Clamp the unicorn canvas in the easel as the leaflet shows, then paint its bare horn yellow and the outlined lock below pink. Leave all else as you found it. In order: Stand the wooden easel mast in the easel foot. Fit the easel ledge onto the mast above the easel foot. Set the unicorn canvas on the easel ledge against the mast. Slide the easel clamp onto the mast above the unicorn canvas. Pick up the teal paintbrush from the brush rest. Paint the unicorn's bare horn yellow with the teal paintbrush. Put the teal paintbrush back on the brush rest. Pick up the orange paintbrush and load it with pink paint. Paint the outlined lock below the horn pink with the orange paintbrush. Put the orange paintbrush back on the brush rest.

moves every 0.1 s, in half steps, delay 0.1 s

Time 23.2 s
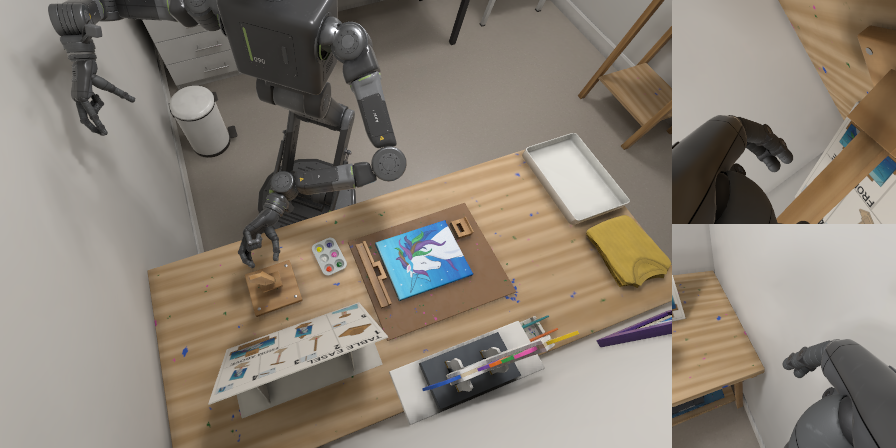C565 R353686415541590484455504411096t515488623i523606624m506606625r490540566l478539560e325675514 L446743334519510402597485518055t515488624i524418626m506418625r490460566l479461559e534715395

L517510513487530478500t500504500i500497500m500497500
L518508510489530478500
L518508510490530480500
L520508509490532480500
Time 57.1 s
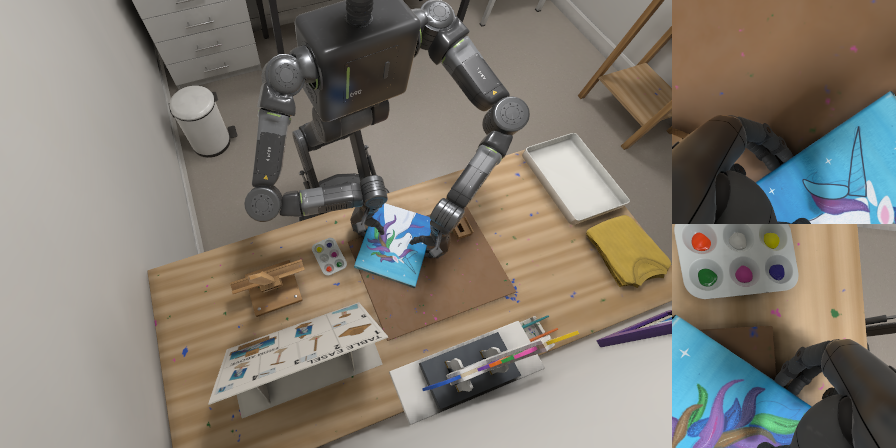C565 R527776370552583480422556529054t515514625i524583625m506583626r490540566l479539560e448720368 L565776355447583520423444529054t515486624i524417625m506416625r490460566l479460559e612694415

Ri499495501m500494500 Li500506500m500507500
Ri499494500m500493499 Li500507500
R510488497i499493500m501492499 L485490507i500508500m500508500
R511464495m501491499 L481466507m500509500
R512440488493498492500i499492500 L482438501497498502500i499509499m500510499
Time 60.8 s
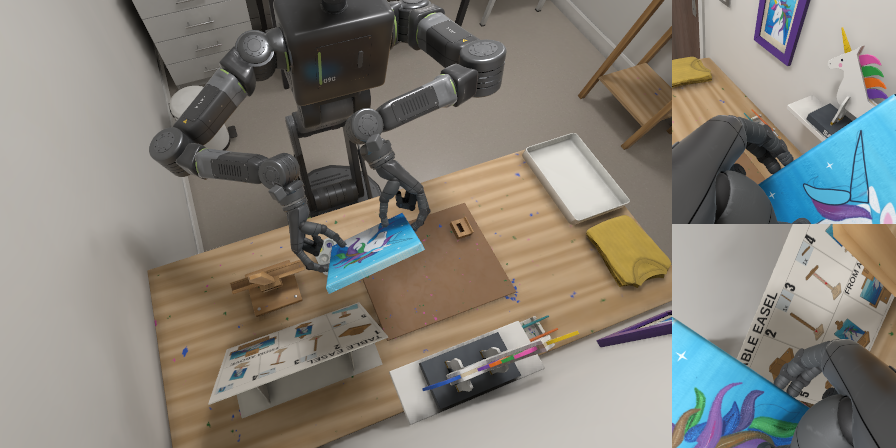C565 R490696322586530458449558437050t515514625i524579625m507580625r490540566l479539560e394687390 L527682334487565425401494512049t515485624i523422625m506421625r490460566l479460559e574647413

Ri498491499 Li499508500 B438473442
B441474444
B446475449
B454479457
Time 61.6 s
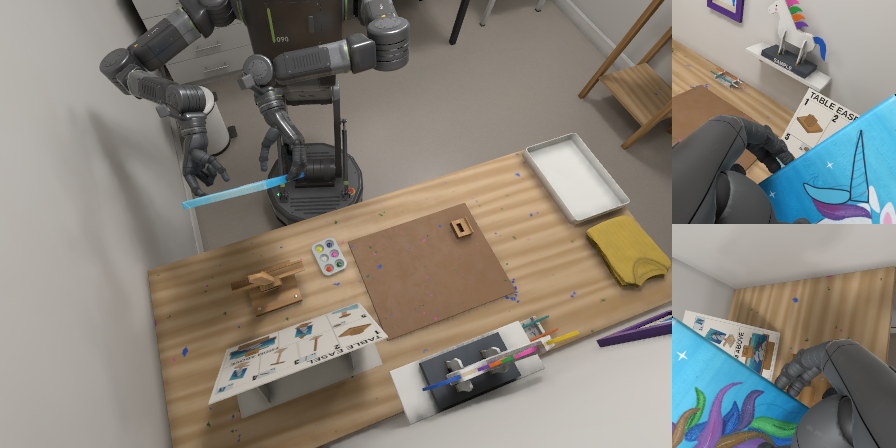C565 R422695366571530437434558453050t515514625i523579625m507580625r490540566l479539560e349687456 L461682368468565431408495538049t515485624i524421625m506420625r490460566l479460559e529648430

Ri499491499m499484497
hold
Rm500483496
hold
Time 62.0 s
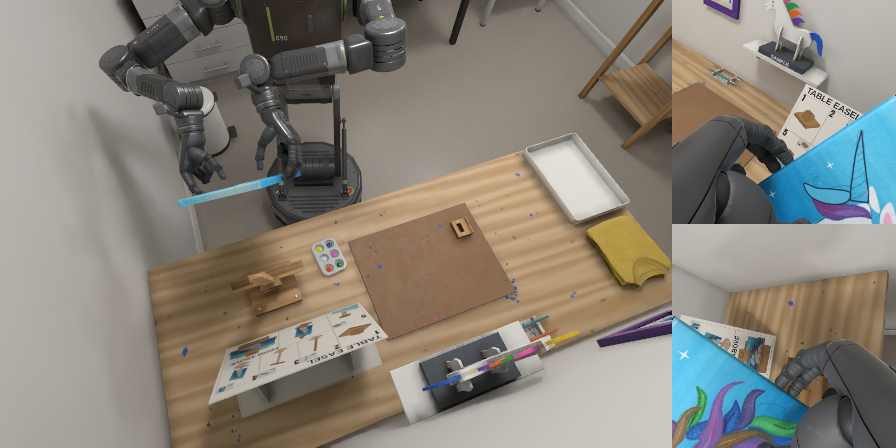C565 R421696366571531436433558454051t515514625i523580626m506581626r490540566l479539560e348687459 L461683368467565432408494539050t515485624i524421625m506420625r490460566l479460559e527648431

Rm500483496 Lm500516496
hold
Rm500483496 Li500507499
hold
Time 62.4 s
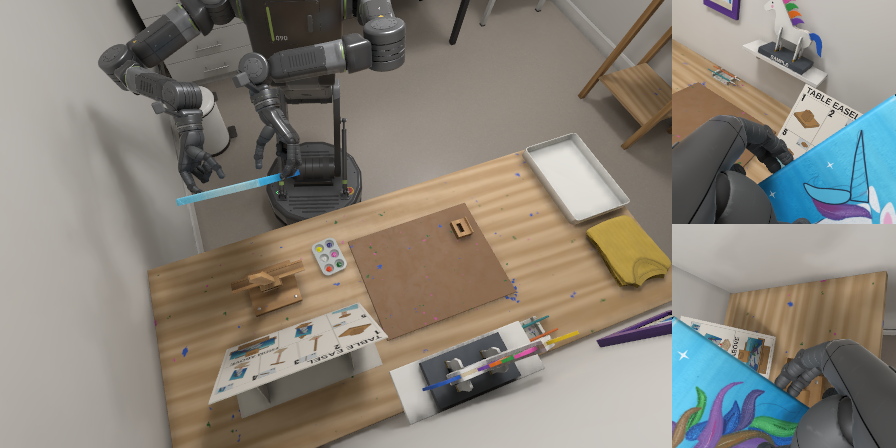C565 R420696367571530436433558454051t515514625i523579626m506580626r490540566l479539560e348687459 L459682369467565431408495539049t515485624i524421625m507420625r490460566l479460559e527648431

hold
Li499507500
Rm500482496 L484504508m499517497
R525494506i500490498m500482495e506514494 L484510508e492510498
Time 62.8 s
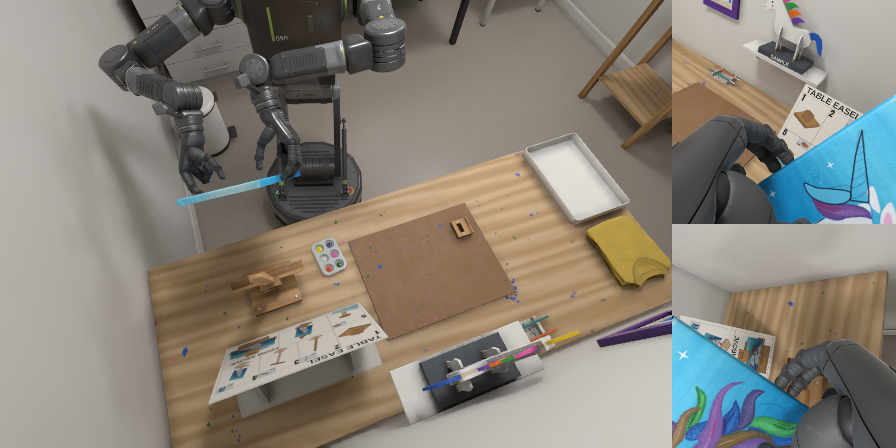C565 R421696367571531436433558454051t515514625i523579626m506580626r490540566l479539560e348687459 L460682368467565431408494539050t515485624i524421625m507420625r490460566l479460559e527648431

R524508504e508534493 L485522507e492520498
R525524503e509552492 L484538505e493534497
R525536503i499492499m499483496e509562492 L484550505e492544495
R525544503m499484496e508566493 L483558503m500518495e493550492
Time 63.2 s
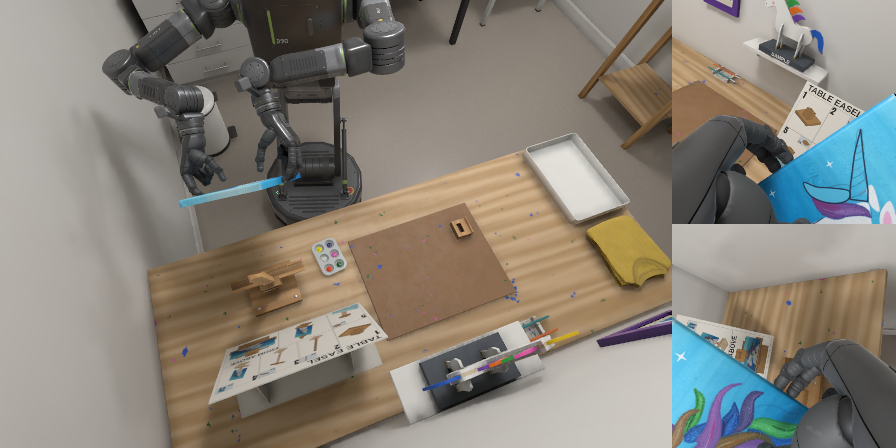C565 R421700367571531436433558454049t515514625i524578625m507579625r490540566l479539560e348692459 L460686369467565431408494539050t515485624i524420626m506419626r490460566l479460559e527651431

R525548503i499493500e508568493 L484562505i499508499e492552491
R525536503e506560491 L484552505e493548492
R526530505498492497500i499493500e505554490 L484546505e495546491
R526530505e505554490 L484546505502506503500e494548490
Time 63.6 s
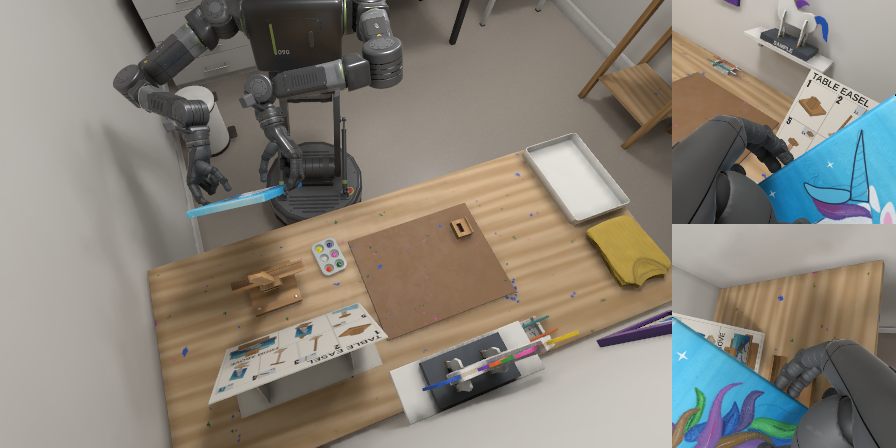C565 R421711366571531436433558454049t515514625i524578625m506579625r490540566l479539560e349705458 L460697368467565431408494539050t515485624i524421625m507420625r490460566l479460559e527660430

R526530505i499493500e505552490 L484546505e494546490
R524528504e504550488 L484544505e494544490
R524532504m500483497e503554489 L484548505e495546489
R524534504i499493499e504558488 L484550505e494550487
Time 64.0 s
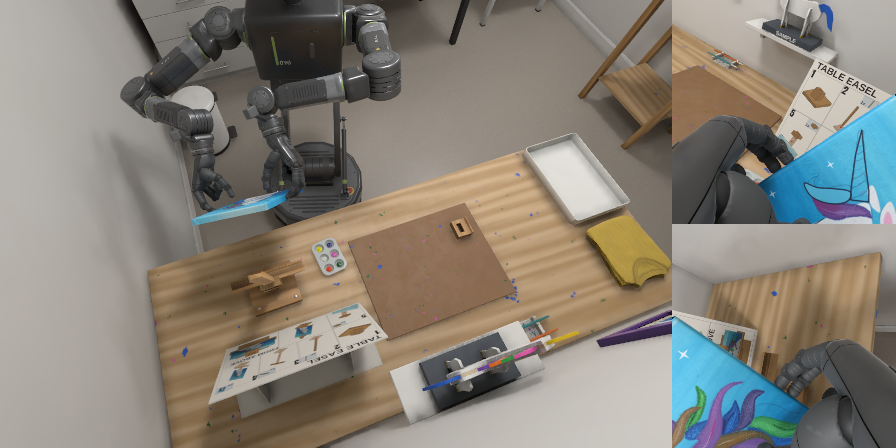C565 R421719366571531437433558454050t515514625i524579626m506580625r490540566l479539560e349715457 L460706368467565432408494539050t515485624i524421625m507420625r490460566l479460559e527668428

R525532503e504558488 L484546505e494548487
R526530505e503554486 L484542505e494546487
R525532506e503556486 L485546507e496548486
R525530506m500482496e503558486 L485546507e495548484
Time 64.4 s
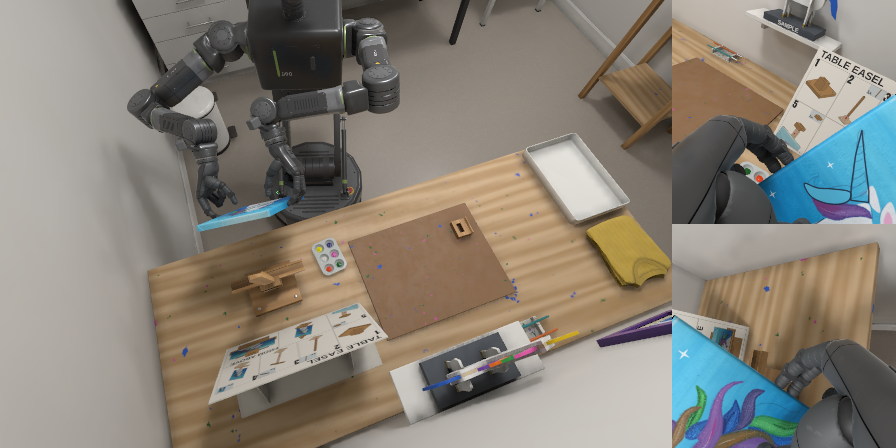C565 R421729366571531437433558454051t515514625i523580625m506581626r490540566l479539560e349726456 L460715368467565432408494539049t515485624i524421625m507420625r490460566l479460559e528678425

R524526504i500492499e505556485 L484540508m499518496e496544486
R523516507m499482495e504552484 L484530508i499506500e494538487
R524502509e504542484 L484516508e494528490
R523490507495494496500i499492499m499481495 L484504508e492512495
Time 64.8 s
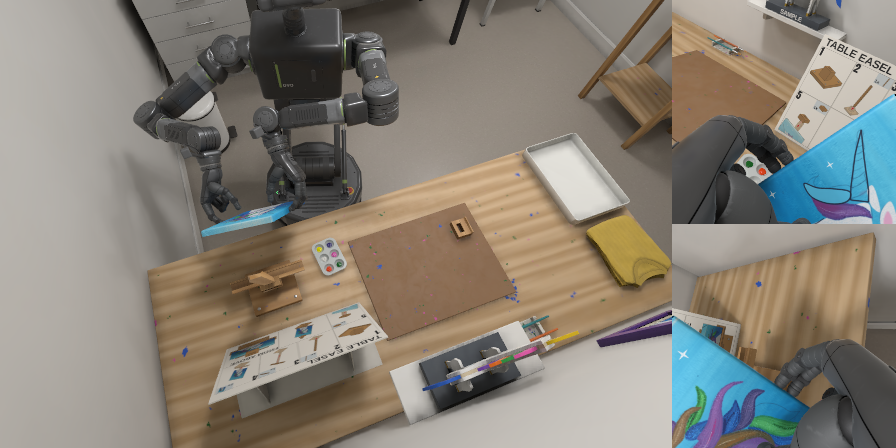C565 R421736367571531437433558454051t515514625i524580625m506580626r490540566l479539560e348737454 L460723368467565432408494539050t515485624i523421625m506420625r490460566l479460559e528686423

R525484506 L485498507499506503500
R525486506 L485502507i500507499
hold
Ri500492500
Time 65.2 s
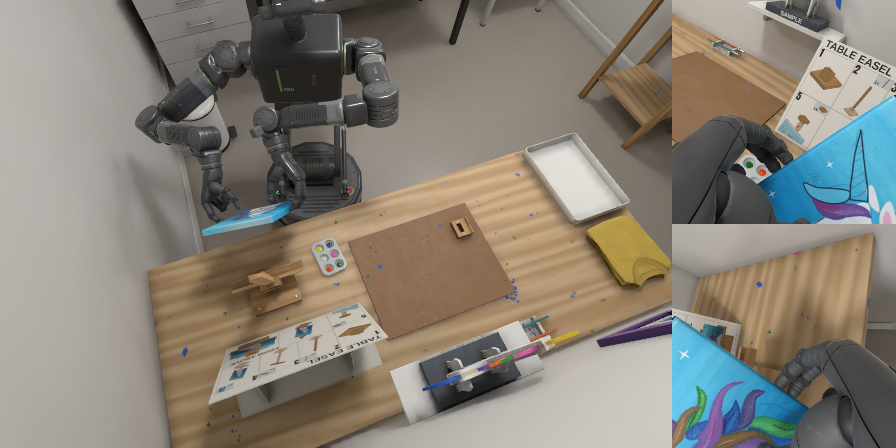C565 R421736367571531436433558453050t515514625i523579625m506580625r490540566l479539560e348739453 L460722369468565431408495539050t515485624i523421626m506420625r490460566l479460559e528686423

R522492501m500482496
R515484479489486497500 L478502495492500507500
R506476452479478501500 L470498481483492510500m499519495
R503470435472474503500m500481495 L468500470477486512500
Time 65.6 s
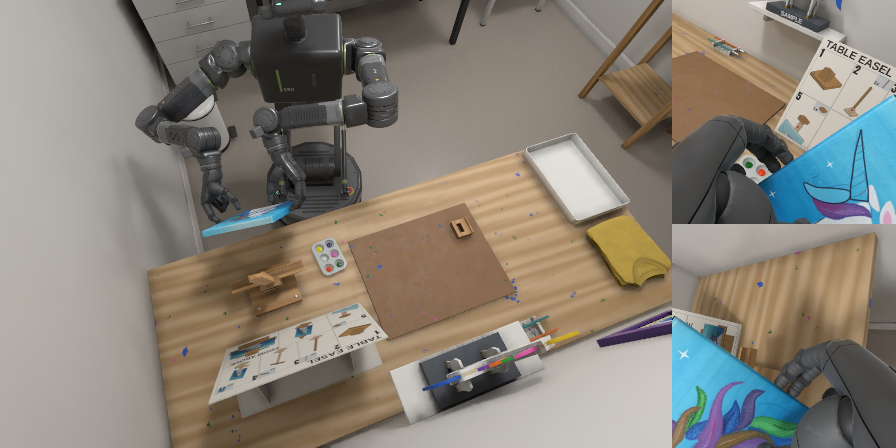C565 R421736365572530437434557451050t515514625i524579626m506580625r490540566l479539560e348739453 L460722368468563429407495537050t515485624i524421625m506420625r490460566l479460559e527687423

R508468432471474506500 L472502466475486513500
R519468435469478507500 L483506464473488514500m500519495
R529468436468480510500i499492499 L491506461472492515500
R539468437467482511500 L500510453470496516500
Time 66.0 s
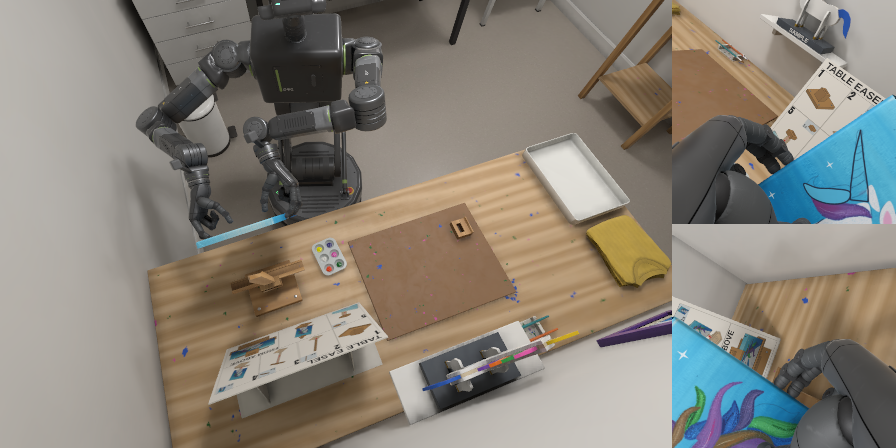C565 R418731351578524442438543434050t515514625i524579626m506579625r490540566l479539560e350739451 L457721360475548416404495526049t515485624i524421625m506421625r490460566l479460559e519689422

R544468434467484511500i499493499m500482496 L506510445468498517500
R555472432467488511500 L514512438467500515500
R560472429467490511500 L518512433467502515500i500506500m500518496
R554478453476492507500 L512508451477504512500e498516497
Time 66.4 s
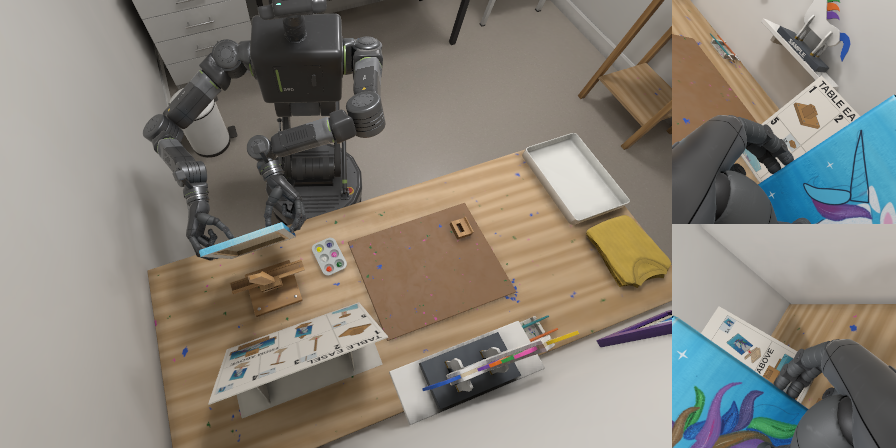C565 R421726336580519443440521423049t515514625i524578625m507579625r490540566l479539560e357741444 L461723349477527406403492522049t515485624i524421625m506421625r490460566l479460559e519695420

R539488483488494503500i499494500m500483496 L498502478i499505500
R526492505495494499500i499495500
hold
Rm499484496
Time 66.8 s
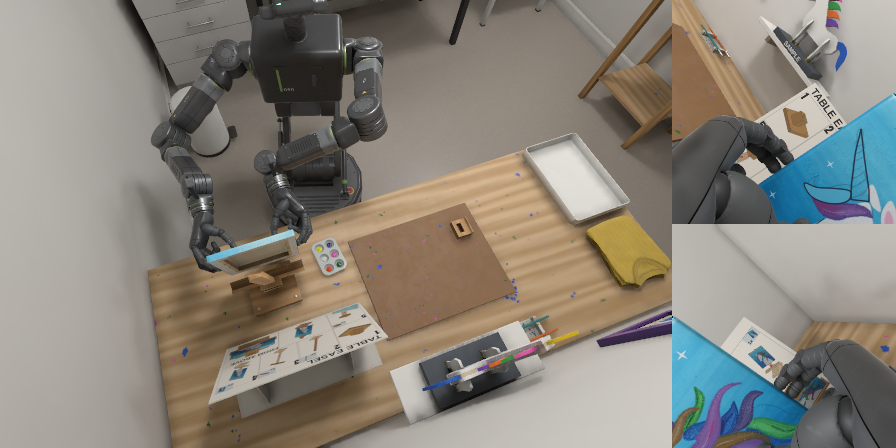C565 R425724329580517442440511421049t515514625i524578625m507579625r490540566l479539560e362742439 L464724343477516404403490522049t515485624i524421626m506421625r490460566l479460559e520696420

R527496507i499495499
hold
Ri500496500 Li500505499
Ri500496500m500484497
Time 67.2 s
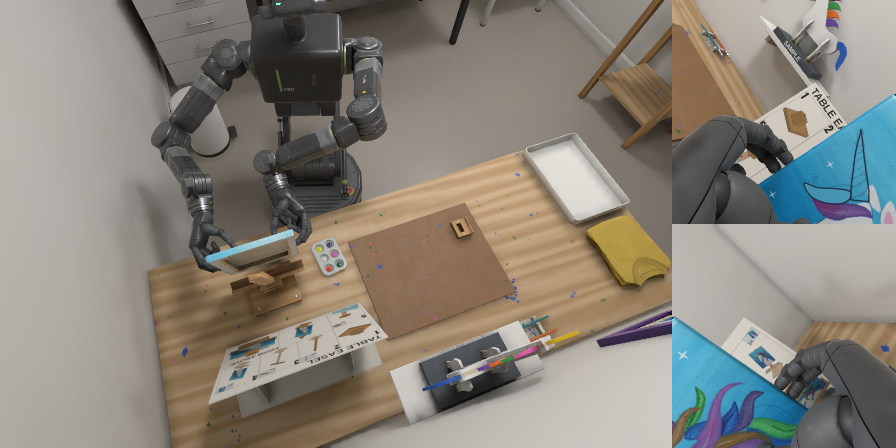C565 R425724329580516442440511421049t515514625i523578625m506579625r490540566l479539560e363742439 L464724343477516404403490522049t515485624i524421625m506421625r490460566l479460559e520696420

R525498503 L485500495
R528506488 L489508481499506503500
R529514475502492499500m500484496 L490514471
R530514472i500496500 L490516468501504502500
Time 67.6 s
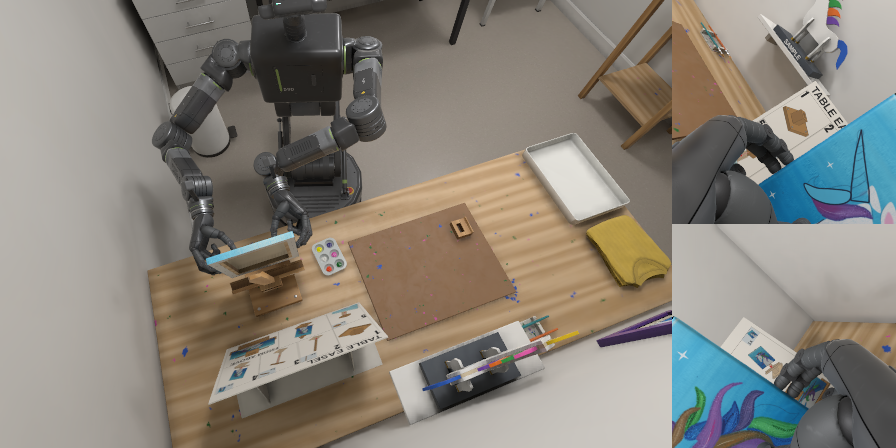C565 R425725327580516442440511421050t515514625i524579625m506579625r490540566l479539560e363742439 L465725340477516404403489521049t515485624i524421625m507421625r490460566l479460559e519697420

R531510479 L490514471e488532496
R531508486502494499500 L491510477502506503500i499504500m499517496e497534495
R532506490 L492508484e498524497
R532500490i499496499 L492504484e495514499
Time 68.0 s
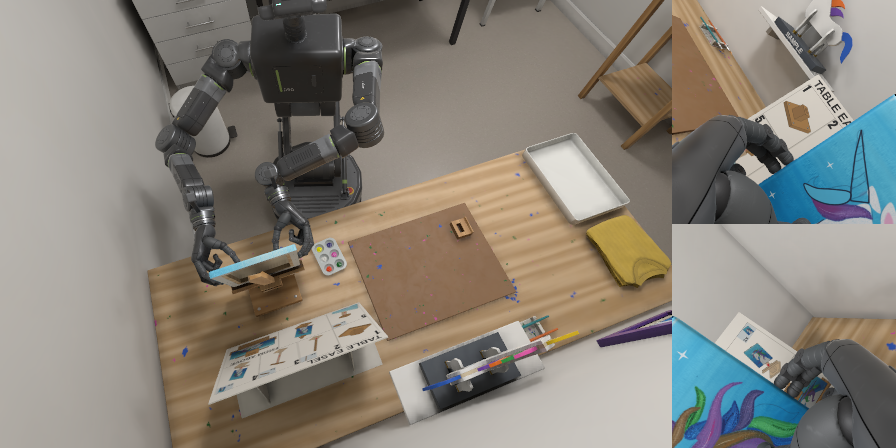C565 R426729321580518443441512420050t515514625i524579626m506579625r490540566l479539560e367741435 L466728335478518404403488521049t515485624i524421625m506421625r490460566l479460559e518702419

R531500493 L490502487i500504500
Lm500517496
R526500505 L486500499
R525506511500494500500 L483508503501506502500i500504500
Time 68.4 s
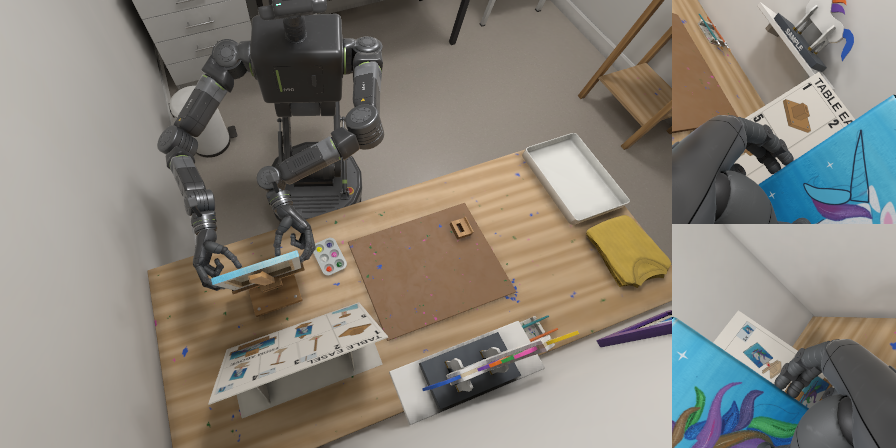C565 R427730319580518443441512420050t515514625i524579625m506579625r490540566l479539560e369741434 L466729332477518404403488521049t515485624i524421625m506421625r490460566l479460559e518704419

R525508511503494501500 L485510502504506502500
R526504505507494500500 L486504497507506503500
R529498501507492500500i500496500 L488498496507506503500
R527498502m499484496
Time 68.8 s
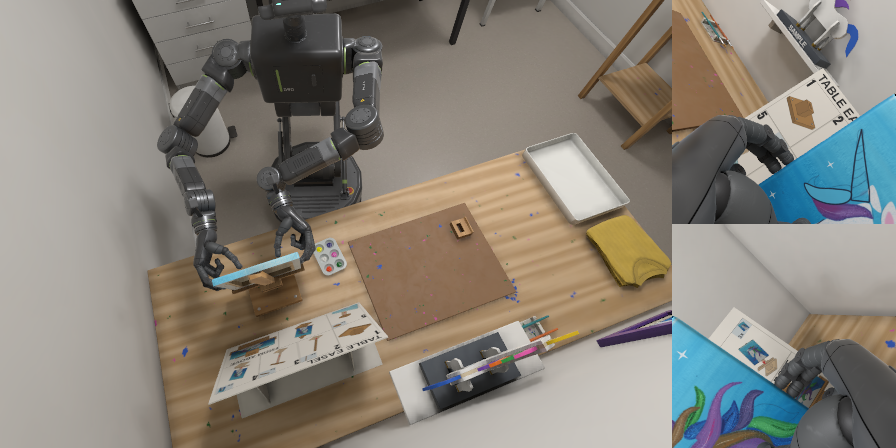C565 R427731319580520443440514421050t515514625i524579625m507580625r490540566l479539560e369740434 L467731332477520405403487520049t515485624i524421625m507421625r490460566l479460559e518704419

Lm499516496
Rm499484496
L484498500499506503500
Ri499496500
R523498507 L487498501i499503500
R506500506502498499500 L498500508501504502500
